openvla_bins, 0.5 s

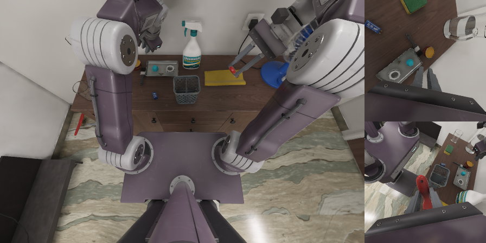R 197 -196 484, -52 41 75, -59 -81 3, 27. L -180 -363 644, -37 -7 93, -57 -77 -28, 14. Camera 656, 0 -36 -93

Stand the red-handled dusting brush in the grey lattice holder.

47 107 111 86 108 186 41 128 128 128 128 128 128 32
